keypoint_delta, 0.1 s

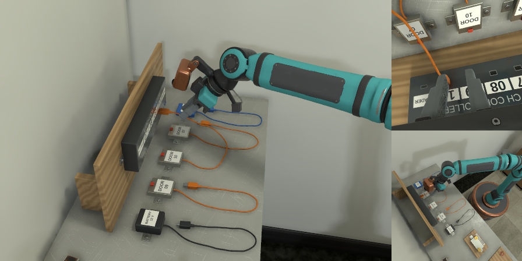R -17 690 922, -63 77 10, -16 0 -99, 26. Camera 849, 1 64 77, 100 -2 0

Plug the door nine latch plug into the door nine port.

R524507445502502497503502497
